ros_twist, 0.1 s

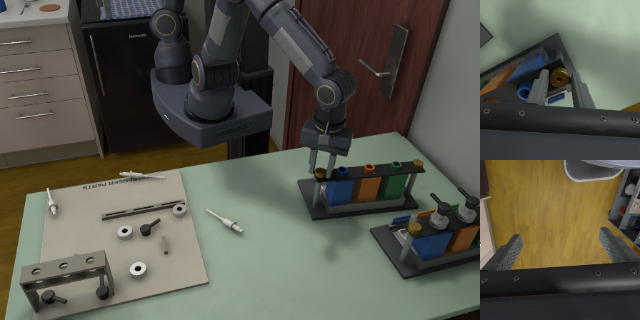R 250 -279 305, 0 0 -100, 0 100 0, 110. L -29 607 134, 1 -1 -100, 64 -77 1, 31. Base. Camera 510 1196 775, -37 -69 -62, -88 47 1

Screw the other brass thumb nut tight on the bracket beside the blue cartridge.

right_twist: {linear: {x: 0.000, y: 0.000, z: 0.000}, angular: {x: 0.00, y: 0.00, z: 0.00}}
right_gripper: {position: 0.110}
left_twist: {linear: {x: 0.000, y: 0.000, z: 0.000}, angular: {x: -0.01, y: 0.01, z: 1.97}}
left_gripper: {position: 0.031}
cmd_vel: {linear: {x: 0.000, y: 0.000}, angular: {z: 0.00}}
